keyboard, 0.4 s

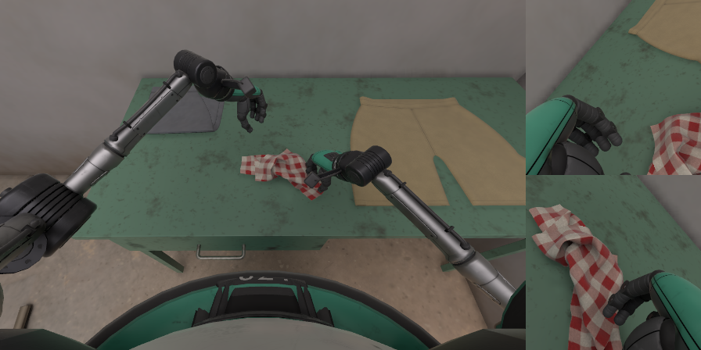R 151 546 333, 1 100 -3, -31 3 95, 36, tips 15 21 125, 24 72 126, 6 72 126, -10 40 66, -21 39 60. L -22 436 445, 15 98 -11, -57 -1 -82, 31, tips 16 -25 123, 21 -69 125, 4 -72 125, -12 -73 122, -27 -75 109. Base. Head 0 56. Camera 1425, 0 84 54, 100 0 0

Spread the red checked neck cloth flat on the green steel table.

R> d4 r1 s2 q5 L> d38 f34 w14 i3 e7 j6 z5 thumb -1 10 3 index 0 -6 2 middle 0 -2 1
